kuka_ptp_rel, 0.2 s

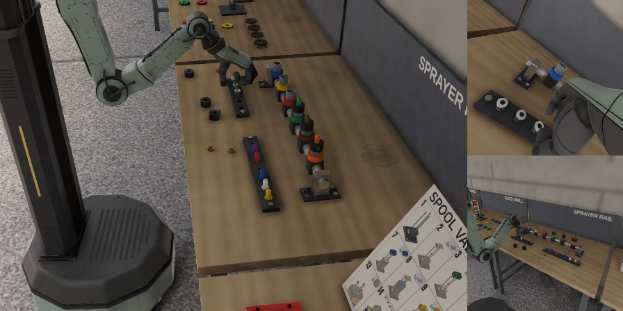R joints -8 4 125 -3 -93 3, 552 79 848, 0 0 -100, 100 7 0, 15, tips 22 33 129, 23 82 131, 8 52 90, -13 48 80. Torso joints 580. Base. Camera 502 -1509 1685, 2 82 -58, 100 -3 -1

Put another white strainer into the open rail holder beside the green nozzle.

PTP_REL {A1 -0.06, A2 -0.35, A3 -0.23, A4 -0.04, A5 0.59, A6 0.07}
GRIP(14.8)
